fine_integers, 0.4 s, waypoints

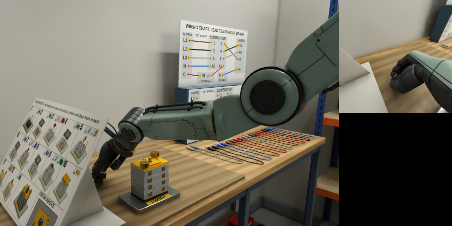R 764 418 58, 24 51 -82, 90 -44 -2, 10, tips 20 42 148, 31 72 150, 8 71 150, -13 48 75. Base. Camera -62 516 399, 91 -37 -19, -37 -93 2
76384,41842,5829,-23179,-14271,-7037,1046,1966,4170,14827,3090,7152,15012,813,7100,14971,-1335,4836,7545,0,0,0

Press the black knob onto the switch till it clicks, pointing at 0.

76299,41745,6614,-23165,-14273,-7041,57,2027,4613,14724,3022,6803,14926,806,6873,14902,-1336,4964,7129,1,0,-3
